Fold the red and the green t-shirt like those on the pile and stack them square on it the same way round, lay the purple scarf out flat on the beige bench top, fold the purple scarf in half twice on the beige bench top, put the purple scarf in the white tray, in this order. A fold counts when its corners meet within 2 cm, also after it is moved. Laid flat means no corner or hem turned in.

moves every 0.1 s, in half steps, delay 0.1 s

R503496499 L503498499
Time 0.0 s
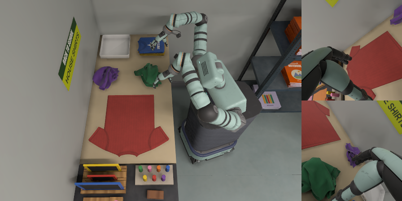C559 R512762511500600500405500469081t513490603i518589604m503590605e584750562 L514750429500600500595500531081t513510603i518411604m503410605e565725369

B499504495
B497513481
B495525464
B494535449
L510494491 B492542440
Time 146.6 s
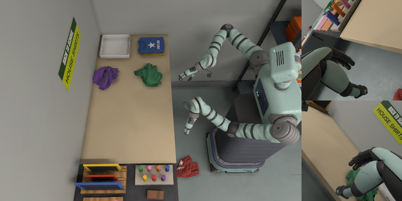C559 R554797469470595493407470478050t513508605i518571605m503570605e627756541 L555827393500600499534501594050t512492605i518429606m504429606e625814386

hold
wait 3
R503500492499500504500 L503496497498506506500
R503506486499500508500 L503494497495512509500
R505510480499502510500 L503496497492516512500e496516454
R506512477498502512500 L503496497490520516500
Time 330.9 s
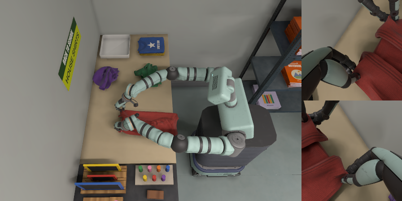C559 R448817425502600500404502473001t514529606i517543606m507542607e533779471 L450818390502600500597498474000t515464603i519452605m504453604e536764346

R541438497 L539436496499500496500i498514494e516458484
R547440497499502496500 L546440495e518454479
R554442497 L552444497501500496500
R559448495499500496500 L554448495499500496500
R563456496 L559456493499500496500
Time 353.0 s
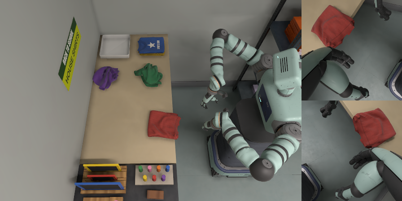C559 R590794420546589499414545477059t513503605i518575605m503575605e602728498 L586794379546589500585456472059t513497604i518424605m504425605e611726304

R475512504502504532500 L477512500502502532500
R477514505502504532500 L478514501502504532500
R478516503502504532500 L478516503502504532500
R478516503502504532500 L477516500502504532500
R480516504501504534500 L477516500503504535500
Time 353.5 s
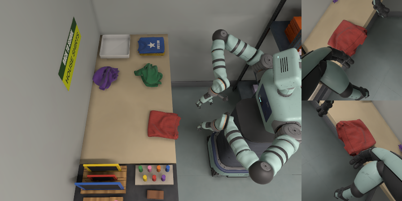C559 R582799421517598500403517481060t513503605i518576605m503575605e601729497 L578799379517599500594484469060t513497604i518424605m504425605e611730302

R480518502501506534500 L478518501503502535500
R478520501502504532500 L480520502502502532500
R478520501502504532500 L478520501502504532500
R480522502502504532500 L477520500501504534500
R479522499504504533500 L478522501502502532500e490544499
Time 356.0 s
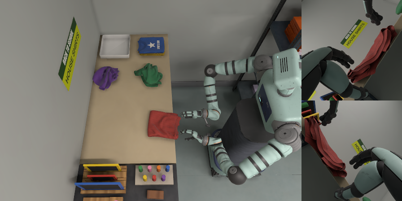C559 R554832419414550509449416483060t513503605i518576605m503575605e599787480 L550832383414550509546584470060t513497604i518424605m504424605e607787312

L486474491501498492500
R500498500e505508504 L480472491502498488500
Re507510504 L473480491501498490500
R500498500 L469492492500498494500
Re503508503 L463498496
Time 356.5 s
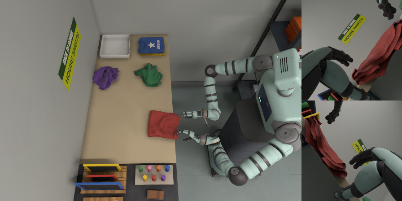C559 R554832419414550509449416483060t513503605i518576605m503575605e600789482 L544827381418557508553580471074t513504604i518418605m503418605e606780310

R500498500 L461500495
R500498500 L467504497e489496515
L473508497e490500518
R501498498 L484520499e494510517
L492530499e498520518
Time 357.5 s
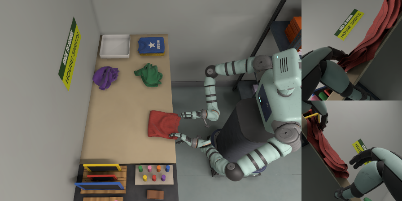C559 R552833418414550509449416483060t513503605i518576605m503575605e601791482 L534836380418557508553580472074t513504604i518417605m503417605e603783315

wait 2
L502498501
L502500501i499501500
L502502501
L502502501
Li500502501
hold
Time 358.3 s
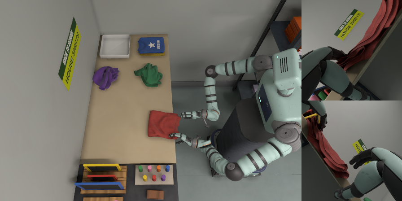C559 R552833418414550509449416483060t513503605i518576605m503575605e601791482 L534837380418557508553580472075t513504604i517416605m503417605e604783316

L500498500i501503501
Li501504501
hold
L502498501i501504501
L504498501
L506500500i501504501m500501501
L508500501i501505501
L510498501
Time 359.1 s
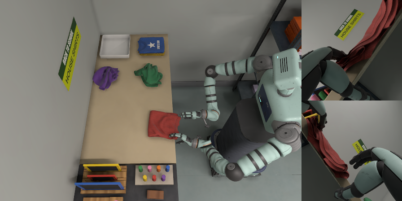C559 R552833418414550509449416483060t513503605i518576605m503575605e601791482 L535837380418557508553580472075t513504604i518416605m503416605e604783315

L511498499m500502500
L513498500i500506501
L513498500
L511500499m500502500
L510500501
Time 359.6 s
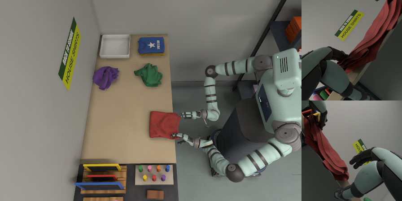C559 R552833418414550509449416483060t513503605i518576605m503575605e601791482 L537837380418557508553580472074t513504604i518417605m503418606e605784314

L510500501i500506501
L511500499
hold
hold
Lm500501499
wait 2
Li501507501
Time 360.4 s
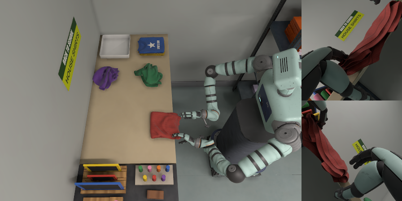C559 R552833418414550509449416483060t513503605i518576605m503575605e601791482 L539837380418557508553580472074t513504604i518417605m503418605e605785314

R500496500500498500500t500495500i500505500m500505500 L502496501t500504500i501502502m500496501
R496494501503492499500t500490499i500510500m500511500 L501486503497496501500t500505500i501501501m500494501
R489490501503488497500t500489499i500510500m500511500 L500476506496492505500i500500501
R484488499504486495500 L499472508496490507500i500499500e494498513
R480490497504486495500i500503500 L497476508496492507500i500497499
R475492498503490497500 L497484508497494503500i500496499
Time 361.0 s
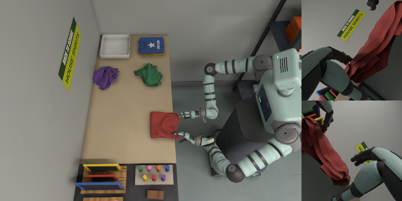C559 R549831417415552502449418476081t513492604i518586605m503587605e597783483 L538832381416554502552581473081t513508604i518416606m503412606e604784315

R473496499 L496490505
R473496497 L494492504
R473496497 L494494504
R471496499e491486484 L494494504
R471496499e491486482 L492494504
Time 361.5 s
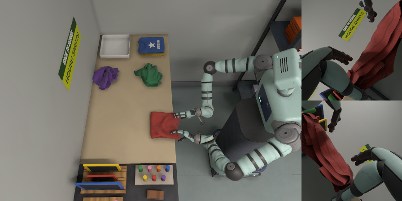C559 R542831417415553500449418473081t513491604i518588605m503587605e596780481 L537831382416554500552581473081t513509604i518413605m503412606e604784316

R469496498e493490485 L488494504
R471492499e494490485 L486492504
R477492500 L486490504
R485484501 L490484503
R494476500 L497480501
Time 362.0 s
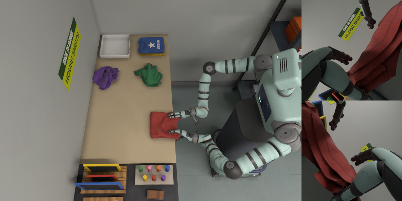C559 R533830416415553500449418474081t513491604i518588605m503587605e594777478 L533830383416554500552581473081t513509604i518413605m503412606e602783318

R500468500 L500474500
R502466501 L502468501
R502468501e495478502 L502470501
R502476501 L502478501
R502486501 L502484501e495490502
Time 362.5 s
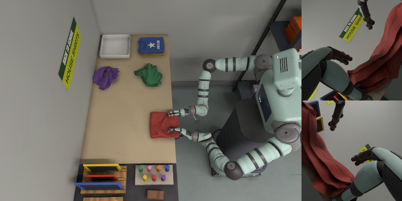C559 R532823416415553500449418474081t513491604i518588605m503587605e593772479 L532824383416554500552581473081t513509604i518413605m503412606e602780316

R502492501 Le494492504
hold
hold
hold
R504498501t500507501i500496501m500496500 L504498499t500493501i499504501m500503500
R506500502t500508501i500495501m500495500 L504502499t500492501m500504500
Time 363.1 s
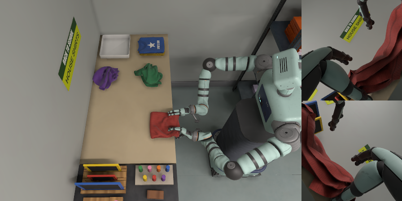C559 R532822416415553500449418473081t513491604i518588605m503587605e593770480 L532822383416554500552581473081t513509604i518413605m503412606e601778316

R506502500m500495500 L504502501i500504500
R506502500t500505500i500496500m500495500 L506502502t500496500i500503500m500504500
R506502500t500504500m500495500 L506502500499500502500t500497500i500503500m500504500
R506502502t500504500i500497499m500495500 L506502500t500496500i500504500m500504500
R504502501t500505500i500497499m500495500 Lt500496500m500504500
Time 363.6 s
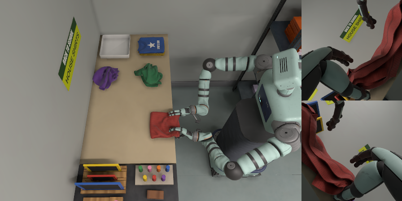C559 R533823416415553500449418473067t513500605i518580606m503580605e593772480 L533823383415553500551581473069t513500605i518419606m503418606e602779316

R506502500t500505500i500496500m500495500 L506500502t500496500i500503500m500504500
R506502500t500505500i500494500m500495500 L506502500t500496500i500503500m500505500
R506502502t500505500i500494500m500495500 L506502500t500496500i500503500m500505500
R506502502t500504500m500495500 L506502500t500496500i500503500m500505500
R506502500t500504500i500495500m500495500 L506502502t500496500i500503500m500505500
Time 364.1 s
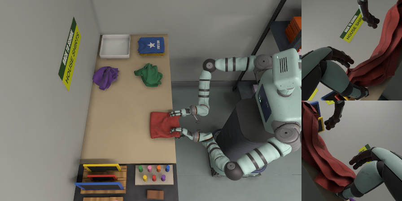C559 R534824416415553500449418473054t513506605i518574605m503573605e593773480 L534824383415553500551581473058t513495605i518424606m503424606e602780316

R506500500t500504500i500494500m500495500 L504502501i500503500m500505500
R504500499t500504500m500495500 L504502499t500497500i500503500m500505500
R504502501499498502500t500504500i500495500m500495500 L506502500t500497500i500503500m500505500
R506502502t500504500i500495500m500495500 L506502500t500496500i500503500m500505500
R506502502t500504500i500495500m500495500 L506500502t500496500i500504500m500505500
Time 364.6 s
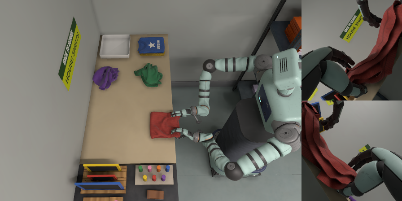C559 R535826416415553499449418473042t513512605i518566605m503565605e594774480 L535826383415553500551581473048t513490605i518428606m504431606e603782316

R506502500t500504500i500495500m500495500 L506500502t500496500m500506500
R506502500t500504500i500495500m500495500 L506502500t500496500i500504500m500506500
R506502502t500504500i500495500m500495500 L504502499t500496500i500505500m500506500
R506502502t500505500i500495500m500495500 L504502499t500496500m500506500
R506502500t500505500i500495500m500495500 L506502500t500496500i500505500m500506500
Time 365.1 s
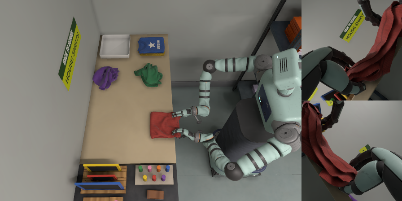C559 R536827416415553499450418473029t513517605i518559605m503558605e594776480 L536827383415553500551581473036t513485605i517434606m504440606e603783316

R506500500t500505500i500495500m500495500 L506502500t500495500i500506500m500506500
R506500502t500505500i500495500m500495500e498498493 L506502502t500495500i500506500m500506500
R506502502t500505500i500495500m500495500 L506502502t500495500i500507500m500506500
R504502499t500505500i500495500m500495500 L504500499t500495500i500507500m500506500
Rt500505500i500494500m500494500 Lt500495499i500507499m500506499
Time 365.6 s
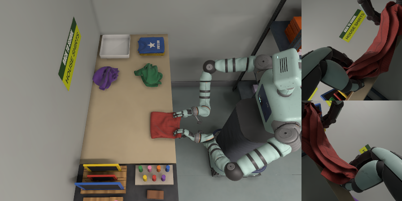C559 R538829417415553499450418473015t513524605i518552606m503550606e594776480 L537829383415553500551581473020t513479605i517443606m504449606e604784316

Rt499506500i500494500m500494500 Lt500495499i500507499m500507499
R502496501498500499500t499506499i500493499m500494499 L502498501t499494500i500506500m500507499
Rt499507499i500492499m500493499 Lt499496500
Rt500504499i500492499m500492499 Lt499495500i500505500m500507499
Ri499497499 Lt500493500i500507500m500507499
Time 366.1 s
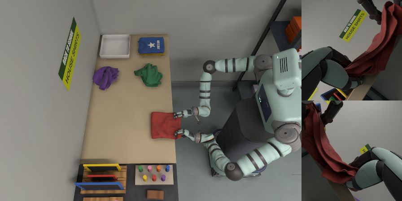C559 R538829416415553499449418474008t513526605i518548607m503546607e594776480 L537829383415553500551581473009t513474605i518450606m503454606e604784316

Rt500511497i499492497m501495497 Li500507499m500508498
Rt501522493i498486495m501492495 Lt500497499i500508498m500503498
Rt502531489i498481492m501490494 Lt500492498i500506498m501505497
Rt503531487i498481491m501489493 Lt501483495i499511496m501508496
Rm502489494 Lt502474491i498516494m501511495
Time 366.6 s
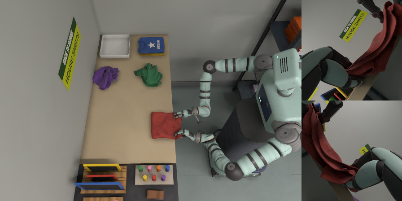C559 R538828416415553499450418474005t513526605i518544606m502544607e594776480 L537829383415553500551581473007t513475606i518454606m503456607e604784316

Rt503530487m503488494 Lt503469487i498520491m501513493
hold
hold
R502500501
hold
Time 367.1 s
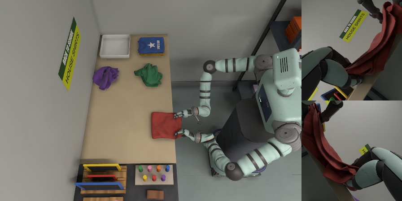C559 R538828417415552499450418474004t514527605i517545606m506544607e594777480 L537829383415553500551582473004t513472605i517455606m505456607e604784316

R502498501 L503496499
R496486501502500494500 L498484499499500496500
R491470501501502490500 L489470501501500492500e488468498
R485456501500502487500i498480491 L485454501499500489500e484452497
R481446500501500484500 L483442501499500485500e485446493
R478442501502500482500 L478440501499500483500e487442494
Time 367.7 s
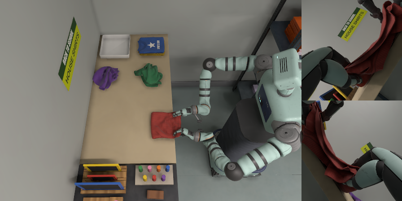C559 R535823417418558500444421474004t514527605i518544606m506544607e593770481 L535823383418557500555579473004t513472605i517455606m505456607e602778315

R477444500500500481500 L477442500500500481500e489442496
R473444499500500481500 L475444500500500481500e490440499
R470446500501500479500 L472446501499500478500e490438503
R468448500501500479500 L468446500499500478500e492438506
R468448502501502479500 L468446500499500478500e492438510
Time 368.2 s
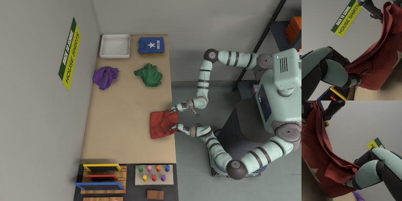C559 R528809416431572500431433473004t513527605i519543606m506544607e592751483 L528809383430572499569567472004t513472605i517455606m505456607e599761313

R468448500501500479500 L470448500499500478500e494440513
R470446500501500479500 L472446501499502478500e495442515
R476448502500500477500 L477448500499502478500e496444518
R480448502500500477500 L481448500499500478500e501442517
R481448500501502479500 L481448500501500479500e501444522
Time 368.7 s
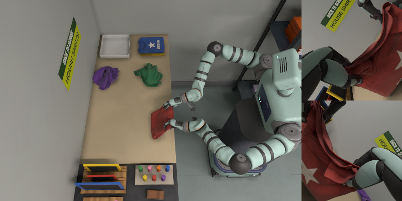C559 R520796417447585500418449474004t513526606i518542606m506543607e594735481 L520796383447585499581551471004t513472606i517456606m505456607e598744316

R483448501501502479500 L481450500499502478500
R485448501499502478500 L485448501499502478500
R485448501499502478500 L487448502499500478500
R489448501499502478500 L489448501499500478500
R494446500500500481500 L494446500501500479500
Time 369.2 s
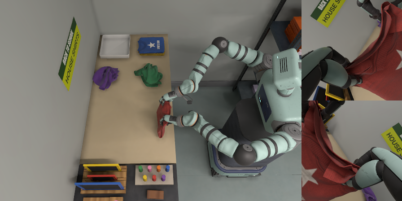C559 R514782417468595501408469475004t513526606i518542606m506543607e597721475 L515782383467594499590531470004t513472606i517456606m505456607e599727323

R498444499499500483500e508482484 L498444499499502483500
R502444501501502485500 L502442501499502485500
R504442501500502487500 L504442501500500487500
R504440501500500487500 L502440501500500487500
R502440501501500485500 L502440501500502487500
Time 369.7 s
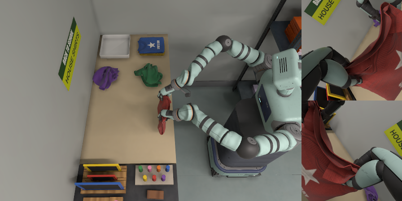C559 R514768416481598501405481476004t513526606i518542605m506543607e599717472 L514768383480598499593519469003t513472606i517456606m505457607e600722326

R502440501500502487500 L501440503500502487500
R502452501499502491500 L502450501499500489500e497492528
R502466501500500494500 L502464501500500494500e496494524
R504480501t503531487 L504480501e497498514
hold
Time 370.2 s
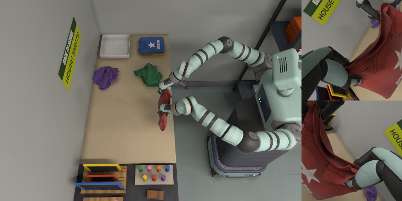C559 R514755416491600501403491476004t513526606i518542605m506543607e599716469 L514755383491600500594509468003t513472606i517456606m505457607e600719332

hold
hold
hold
hold
L504496499
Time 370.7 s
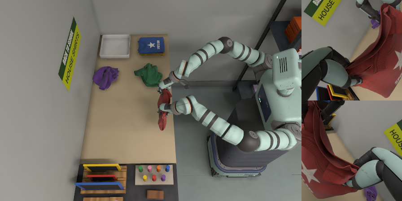C559 R514755416491600501403492476004t513526606i518542605m506542606e599716468 L514754383491600500594509468003t513472606i517456606m505457607e600719332

R506496502
hold
hold
hold
hold
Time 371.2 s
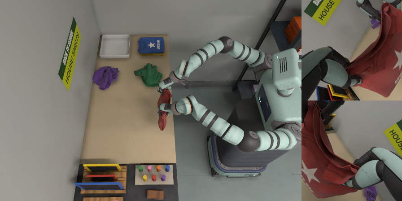C559 R514754416491600501403492476004t513526606i518542605m506542606e599716469 L514754383491600500594509468003t513472606i517456606m505457607e600718332

hold
hold
hold
hold
hold
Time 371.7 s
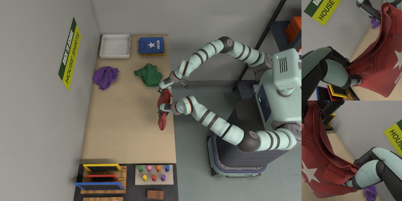C559 R514754416491600501403492476004t513526606i518542605m506542606e599716469 L514754383491600500594509468003t513472606i517456606m505457607e600719332

hold
B502499499
B507496494
L504498501 B515491487
B524486480
B532482474
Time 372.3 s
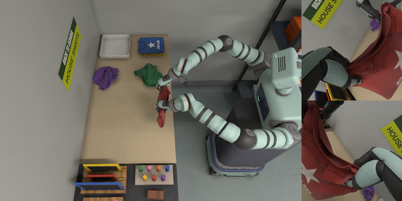C559 R511754423491600501403491479004t513526606i518542605m506542606e597716472 L510754389490600500593510466003t513472606i517456606m505457607e596719335

R495504509499500497500 B539478468
B545474463
B549470459
B552468456
B555467454
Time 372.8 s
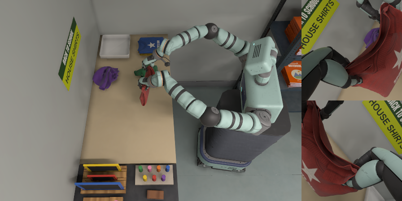C559 R488755468492600502400492495004t513526606i518541605m506542606e581717504 L482754435491600502587509452003t513472606i517456606m505457607e558718369

B556466453
B555467453
B553468455
B550470458
B546472462
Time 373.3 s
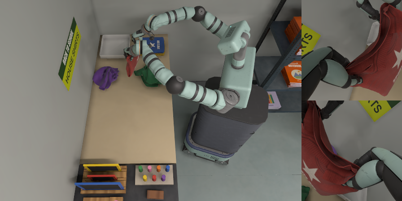C559 R473755522493600503401492512003t512526606i518541605m506543606e571716541 L461755490491600503577509437003t514472606i517456606m505457607e524718411

L507494498 B541476466
B534480471
B527484477
B519489484
B510495492
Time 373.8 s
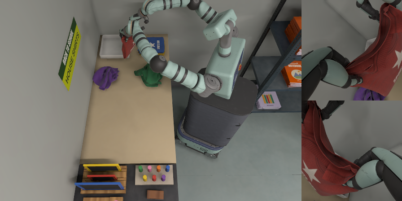C559 R469755553493600504403492522003t512526606i518541605m506543606e568716560 L454754523491600504571509430003t514472606i517456606m505457607e510718436

hold
hold
hold
hold
hold
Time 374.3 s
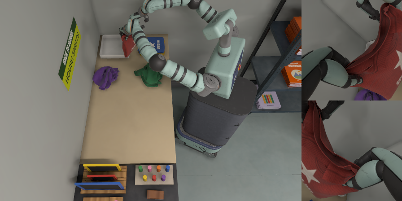C559 R469754554493600504403492522003t512526606i518541605m506543606e568716563 L454754524491600504570509429003t514472606i517456606m505457607e508718440

hold
hold
hold
hold
hold
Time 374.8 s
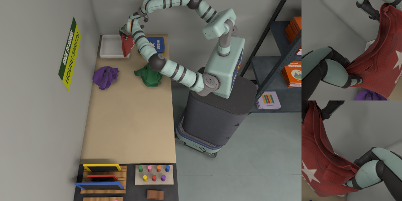C559 R469755555493600504403492522003t512526606i518541605m506543606e568716563 L454754525491600504570509429003t514472606i517456606m505457607e508718440

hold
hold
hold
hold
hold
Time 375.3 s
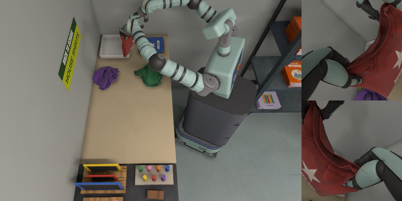C559 R468755555493600504403492522003t512526606i518541605m506543606e568716563 L454754525491600504570509429003t514472606i517456606m505457607e508718440

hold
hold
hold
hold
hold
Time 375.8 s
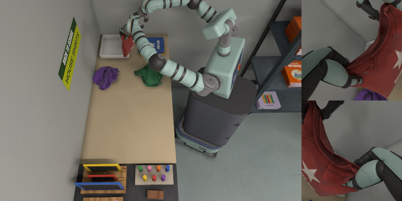C559 R468755555493600504403492522003t512526606i518541605m506543606e568716563 L454754525491600504570509429003t514472606i517456606m505457607e508718440

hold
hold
R514500513499498497500 L518500510499498497500
R526504528 L532504524499496496500
R536506542498496495500 L545506536498494495500
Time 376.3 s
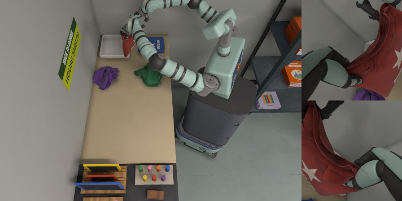C559 R470755556494600504403493522003t512526606i518541605m506543606e568716564 L456755526493600504571508430003t514472606i517456606m505457607e508718441

R543508548498494493500 L553508541498494493500
R545510549498494493500 L557510543498494493500
R545510547496496492500 L557512538498492493500
R545510543497496490500 L557512536499492491500
R543510540499494491500 L558512535499494491500
